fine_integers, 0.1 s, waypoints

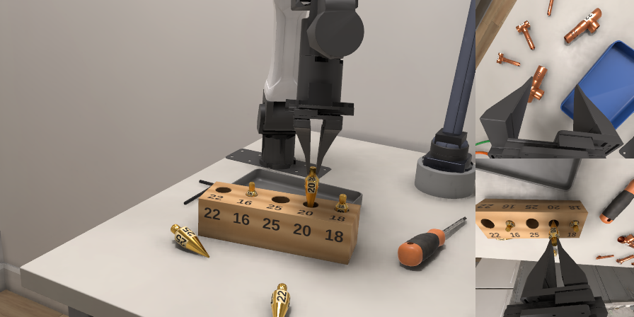R 326 -114 918, 23 10 -97, -41 91 0, 9. L 347 343 913, 39 -29 -88, -86 -45 -23, 75. Camera 1090 208 1227, -81 -47 -34, -51 86 3
32554,-11404,91776,-6128,28298,776,915,34683,34333,91278,25309,-16353,7694,7500

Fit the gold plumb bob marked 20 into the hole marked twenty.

32700,-11155,89929,-5980,28152,803,0,34686,34331,91278,25308,-16355,7694,7500
